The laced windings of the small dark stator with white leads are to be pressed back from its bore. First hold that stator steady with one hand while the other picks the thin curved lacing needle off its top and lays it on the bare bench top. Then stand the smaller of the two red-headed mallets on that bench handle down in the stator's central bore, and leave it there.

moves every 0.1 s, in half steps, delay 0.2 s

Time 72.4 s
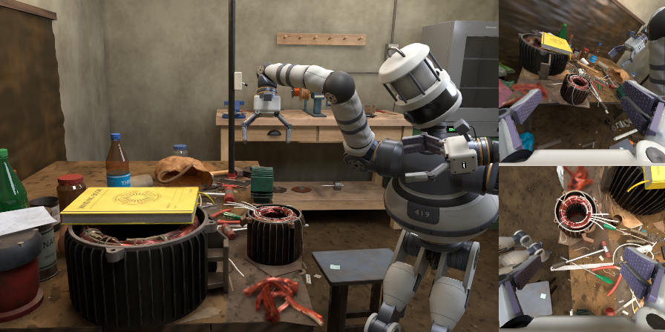C514 R515563561499591458400500503120e563519538 L592558483409523536526462589120e704561434

hold
R488504498495504504500
R468508497487508511497
R448514496480514517500
R435518495475516523497
R429518494473520526500
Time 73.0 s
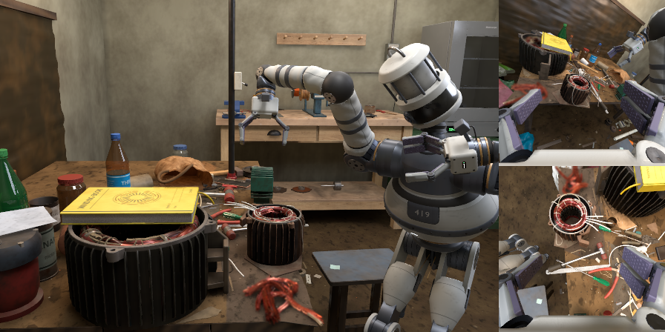C514 R511564560494588454400496506117e562519538 L592558483409523536526462589120e704561434

R427518494473520526500e476506517
R425518493473520526500
R423518492472522528496e472514510
R424516490472522528500e472516506
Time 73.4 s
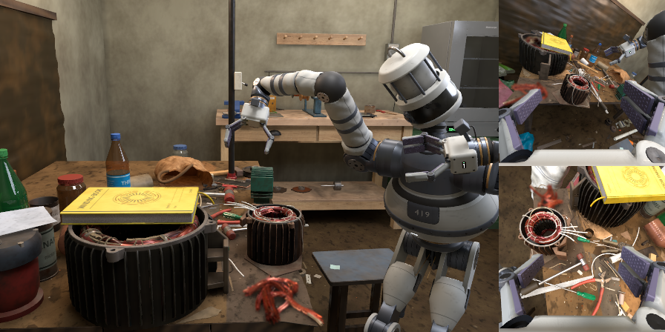C514 R496568559472574439404481522115e557520543 L592558483409523536526462589120e704561434

R424514490473524526500e470522500
R424512485473524526500e471524499
R425512484473524526494e473528495
R423506478474524525500e479528489
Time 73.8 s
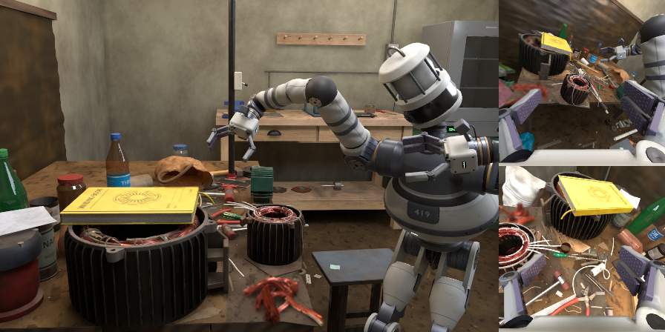C514 R481571556451555433413471540111e551523544 L592558483409523536526462589120e704561434

R422502473474526525496e481532481 L500500500500500500495
R422498464473530522500e491532470 L485508512495504497500
R424494456474532520496e501528464 L461522532487508495489
R426488448476534517500e513522457 L436536550480514492500
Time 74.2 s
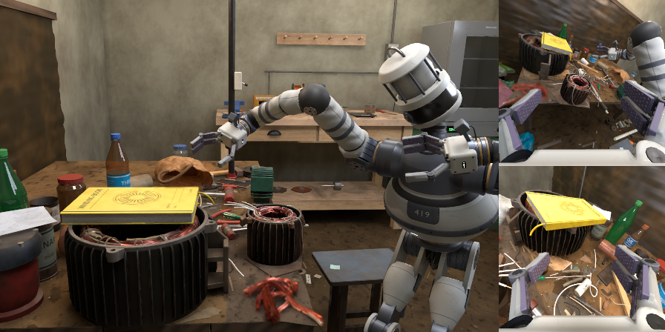C514 R468572552435537434424467556101e547528543 L592558483409523536526462589120e704561434

R428480438478536511493e523518451 L423542562476516490482
R436474428480538508500e538516441 L419546566474518489500
R443472423480540503492e546518438 L418546568473518491494
R450470418482540500500e549518440 L418548568472518490500
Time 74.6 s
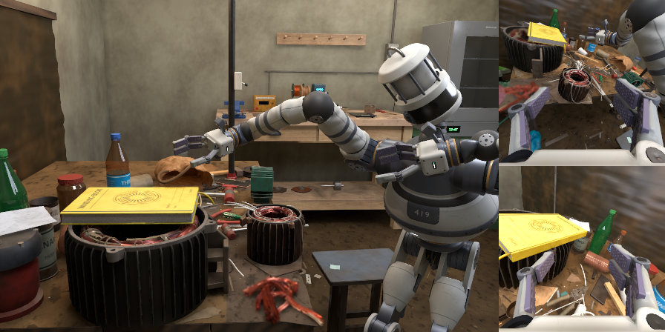C514 R451568540417520448445472578090e550533532 L577566494416535541533474591102e679554430

R455470413484540496489 L417548569472518488494
R465470407487540491500 L417546569472518488500
R475478401488540485486 L417548569473518491496e377482555
R490482398491534478500 L418550563475516492500e388492559
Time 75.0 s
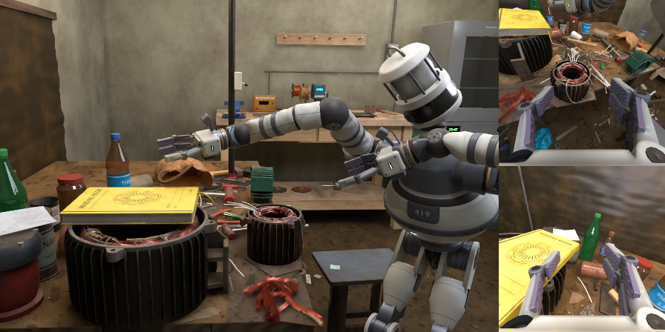C514 R443563526407517467464482591070e557535525 L563574506424548543542486590089e659549434

R504486396494526472500 L420554560480514492500e396506561
R522482401499516468489 L423556557483510493500e406512564
R535480415501508464500 L430560552490506497500e420522558
R552484430503502459491 L440556541494504499500e438528547
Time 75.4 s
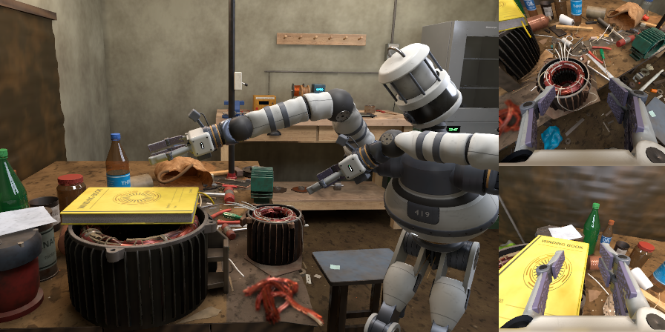C514 R441561506406531486483491598054e560530527 L547585519432560543551497586085e637547445

R562496449504500457500 L453546530
R572506465505498455495 L471530517
R580516476505500455500 L486516506
R590520488507500456496e495492518
